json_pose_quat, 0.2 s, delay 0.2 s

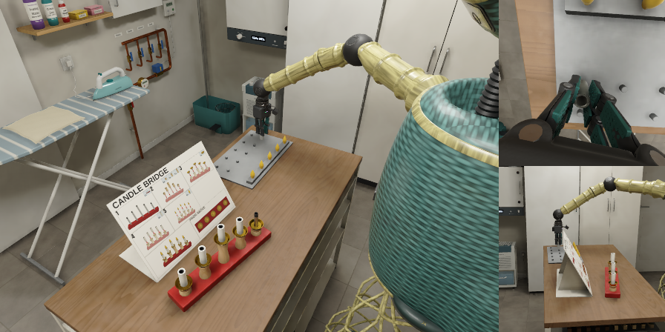R 858 -595 58, 0 -1 -100, 22 97 -1, 17. Base. Camera 142 716 947, 42 -69 -60, -86 -51 -1
{"arm": {"position": [0.858, -0.595, 0.058], "rotation": [0.001, -0.112, -0.994, 0.004], "gripper": 0.017}, "base": [0.000, 0.000, 0.000]}

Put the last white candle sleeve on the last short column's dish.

{"arm": {"position": [0.853, -0.586, 0.100], "gripper": 0.000}}
